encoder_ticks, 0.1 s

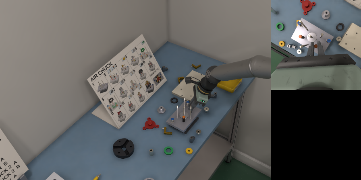R joints 3 32 9 99 25 36 -70, 622 112 94, 24 35 -91, 82 -57 0, 11. Torso joints 495. Base. Camera -197 790 1256, 64 -31 -70, -51 -85 -9
2085,2408,2153,3173,2333,2461,1255,11,495,0,0,2048

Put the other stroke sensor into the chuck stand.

2089,2409,2156,3180,2336,2452,1248,0,495,0,0,2048
